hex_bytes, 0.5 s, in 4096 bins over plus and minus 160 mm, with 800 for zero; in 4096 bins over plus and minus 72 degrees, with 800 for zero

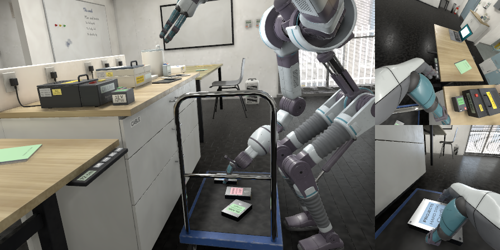R 189 854 1730, -45 87 17, 27 -5 96, 99, tips 23 -2 153, 30 118 154, 6 117 154. L -64 -68 1141, -64 63 43, 18 -41 89, 119, tips 21 14 152, 30 -130 154, 6 -130 154. Camera 1048, -2 27 96, 100 8 0

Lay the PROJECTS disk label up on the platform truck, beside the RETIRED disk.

8FD81561F8008008000897F27837FC8038727FF8018797FD800800800800800800000800800800800800800800800800
